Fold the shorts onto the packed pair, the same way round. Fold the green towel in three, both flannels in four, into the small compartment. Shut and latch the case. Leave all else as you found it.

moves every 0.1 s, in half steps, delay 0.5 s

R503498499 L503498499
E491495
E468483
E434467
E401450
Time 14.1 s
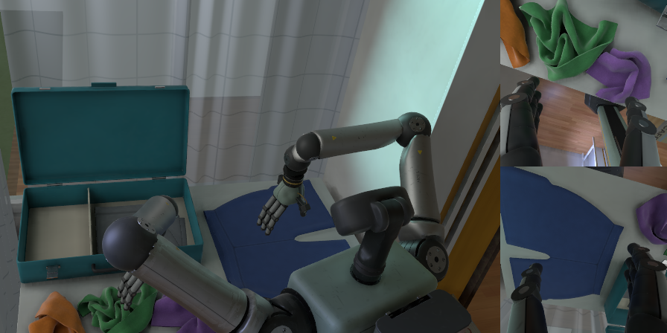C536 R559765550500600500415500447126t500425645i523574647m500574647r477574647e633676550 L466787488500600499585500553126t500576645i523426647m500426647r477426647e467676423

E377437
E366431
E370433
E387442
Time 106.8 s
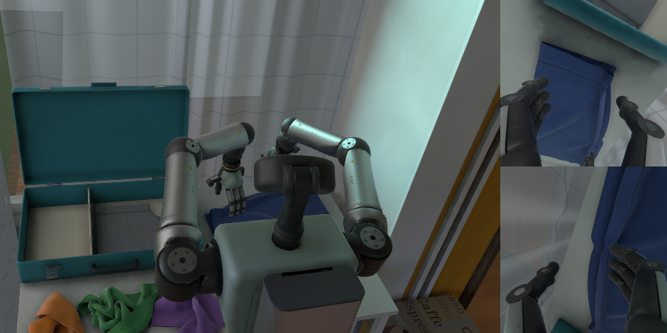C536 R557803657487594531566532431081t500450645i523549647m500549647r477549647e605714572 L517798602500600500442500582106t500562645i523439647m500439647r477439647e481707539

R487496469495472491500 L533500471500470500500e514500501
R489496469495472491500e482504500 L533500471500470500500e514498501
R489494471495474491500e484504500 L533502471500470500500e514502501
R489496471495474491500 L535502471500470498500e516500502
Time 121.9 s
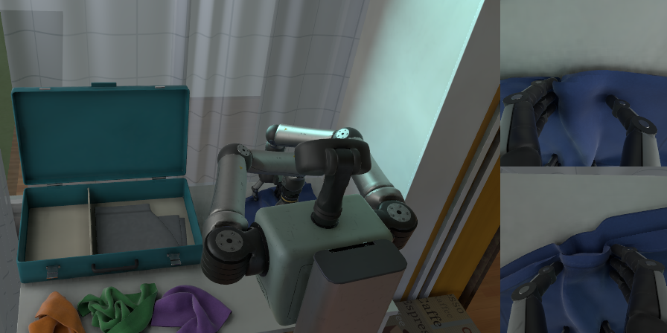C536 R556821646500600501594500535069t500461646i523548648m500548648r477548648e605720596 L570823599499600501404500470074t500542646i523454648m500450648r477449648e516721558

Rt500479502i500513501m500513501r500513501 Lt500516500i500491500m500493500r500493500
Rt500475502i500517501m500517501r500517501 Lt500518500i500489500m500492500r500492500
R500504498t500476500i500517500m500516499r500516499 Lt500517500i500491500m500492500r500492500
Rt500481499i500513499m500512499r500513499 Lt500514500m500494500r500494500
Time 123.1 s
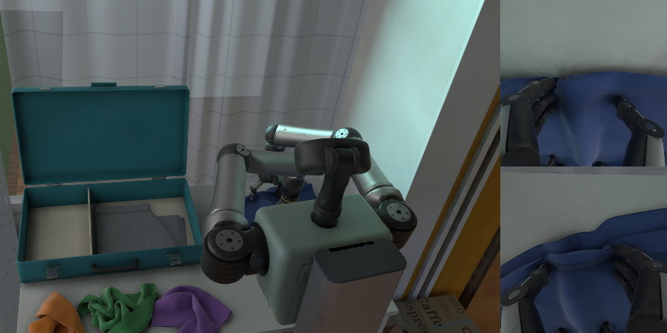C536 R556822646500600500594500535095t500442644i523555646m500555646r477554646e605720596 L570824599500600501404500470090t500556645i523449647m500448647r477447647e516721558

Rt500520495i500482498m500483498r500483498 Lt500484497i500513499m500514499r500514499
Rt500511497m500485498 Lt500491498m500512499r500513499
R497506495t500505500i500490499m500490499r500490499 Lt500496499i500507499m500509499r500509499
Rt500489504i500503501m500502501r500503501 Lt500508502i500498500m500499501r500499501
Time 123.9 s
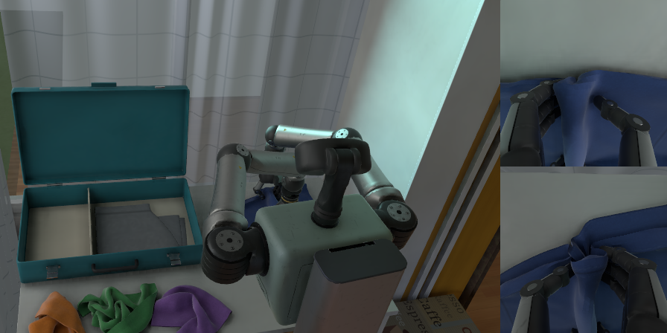C536 R556822646501600501594499534028t500484640i523529645m500529645r477529645e605721596 L570824599501600501404501471038t500523642i523468646m500467646r477467646e516721558

Rt500484500i500509501m500509500r500509500 Lt500514499m500492500r500492500
Rt500488499i500507500r500507500 Lt500510500
Rt500499500i500500501m500501500r500501500 Lt500501500m500499500r500499500
Rt500514500i500493500m500493500r500493500 Lt500487500i500505499m500506500r500507500
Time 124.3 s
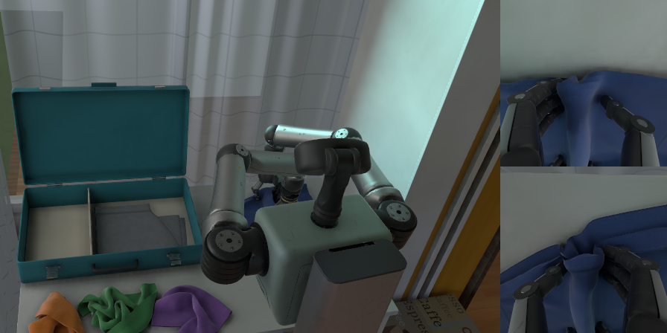C536 R556822646500600501594499535057t500464644i523539646m500539646r477538647e605721596 L569824599500600501404501470059t500537645i523459647m500461646r477461646e516721558

Rt500527498i500486499m500486499r500486499 Lt500475498i500511499m500513500r500513500
Rt500535495i500481499m500482499r500482499 Lt500466494i500516498m500518499r500518499
R501508496t500531493i500482498m500483498r500483498 Lt500469493i500516498m500518498r500518498
Ri500484498m500484498r500485498 Lt500480495i500514498m500516498r500516498
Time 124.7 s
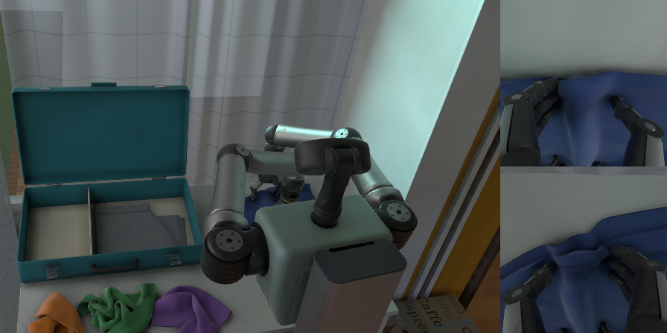C536 R556822646500600501594500535083t500447644i523548646m500548646r477547647e605721596 L570824599500600501404500470079t500551644i523455647m500454646r477453646e516721558

Rt500509497i500490499m500491499r500491499 L497506495t500491498i500507499m500509499r500509499
Rt500494503i500500501m500500501r500501501 Lt500506503i500498501m500499501r500499501
Rt500481505i500509502m500509502r500510502 Lt500519505i500489502m500490502r500491502
Rt500478505i500512502m500512502r500512502 Lt500522505i500487502m500488502r500488502
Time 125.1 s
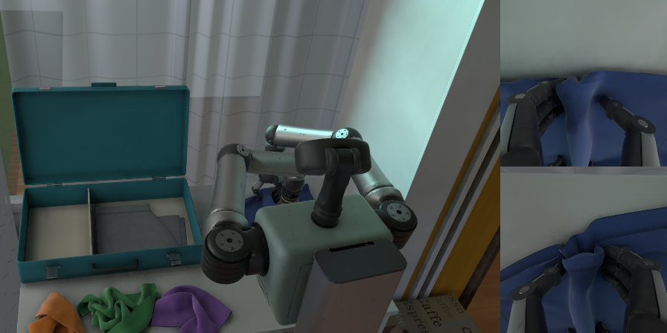C536 R556822646500600501594499535046t500472643i523535646m500535646r477534646e605721596 L570824599500600501404500471045t500528642i523467645m500465646r477465646e516721558

Rt500479504i500512502m500512502r500512502 Lt500522503i500489501m500487502r500488502
Rt500483502i500511501m500510501r500511501 Lt500518502i500494501m500489502r500489502
Rt500487501i500508501m500508501r500509501 Lt500515501i500498500m500491501r500491501
Rt500490501i500506501m500506501 Lt500511501
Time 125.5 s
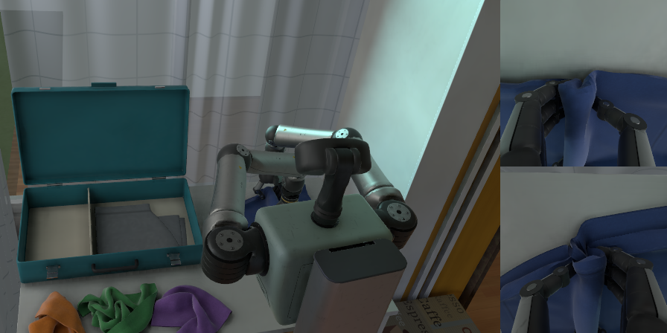C536 R556822646500600501594499535027t500481641i523526645m500526645r477526645e605721596 L570824599500600501404500471026t500518641i523474645m500474645r477474644e516721558

Rt500502500i500499501m500499500r500499500 Lt500502500m500499500r500499500
Rt500516497i500492499m500492499r500492499 L498506498t500488499i500504500m500506500r500506500
R503506496t500528494i500486498m500486498r500486498 Lt500476496i500510499m500512499r500512499
R501506496t500532491i500483497m500483497r500483497 Lt500467492i500515498m500517498r500517498
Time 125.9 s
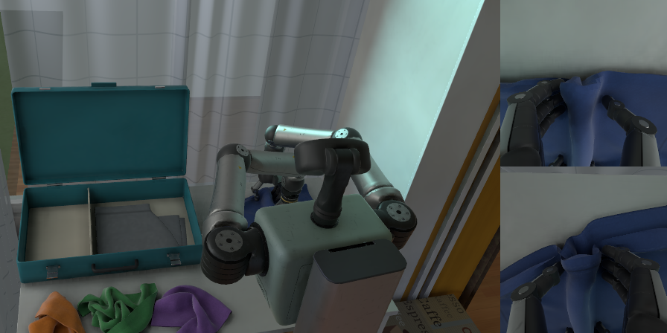C536 R556822646500600501594500535059t500461645i523537646m500537646r477537646e605721596 L570824599500600501404500470058t500539645i523462646m500463646r477463646e516721558

Rt500526493i500484498m500484498r500485498 Lt500471491i500515497m500517497r500517497
R499506496t500514497r500489499 Lt500481495i500513498m500514498r500514498
Rt500503501i500494500m500494500r500494500 L497504495t500494500i500507500m500509500r500509500
Rt500497503i500497501m500497501r500497501 L497504495t500503504i500503501m500504501r500504501
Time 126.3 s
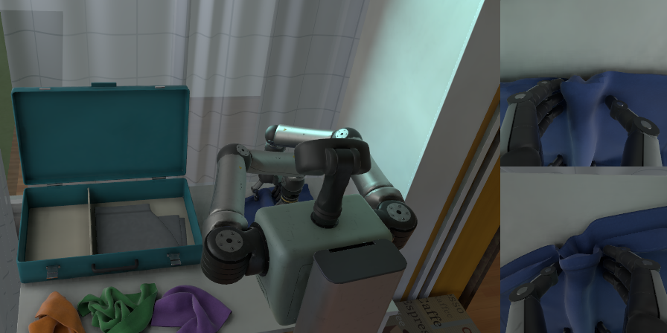C536 R556822646500600501594499535056t500463644i523536646m500536646r477536646e605721596 L570824599500600501404500470060t500540645i523464646m500463646r477462646e516721558

R499506496t500495504i500499502m500499502r500499502 Lt500505504
Rt500494504r500500502 L497506495t500505503i500500501m500502501r500501501
Rt500494502i500500501m500501501r500501501 Lt500505502i500499501m500500501r500500501
Rt500491502i500504501m500505501r500506501 Lt500509502i500495501m500496501r500495501
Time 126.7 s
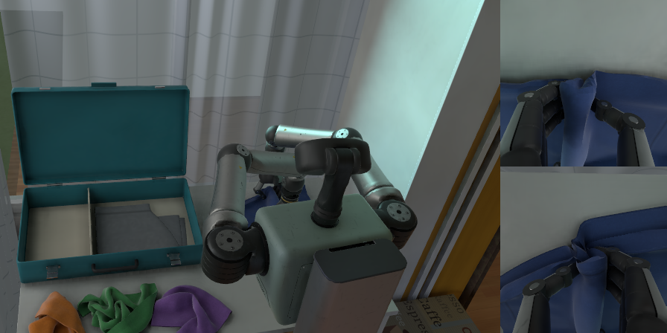C536 R556822646500600501594500535015t500488639i523521644m500521644r477520644e605721596 L570824599500600501404500471015t500512638i523480644m500479644r477479644e516721558

Rt500487502i500509501m500509501r500510501 Lt500514503i500490502m500491502r500490502
Rt500487502i500510501m500510501r500511501 Lt500514502i500489501m500489501r500489501
Rt500488502i500510501m500510501r500511501 Lt500514502i500490501m500489502r500488502
R502508498t500490501i500509501m500509501r500510501 Lt500512501i500492500m500490501r500489501
Rt500491501i500507501m500508501r500508501 Lt500511501i500494500m500492501r500491501
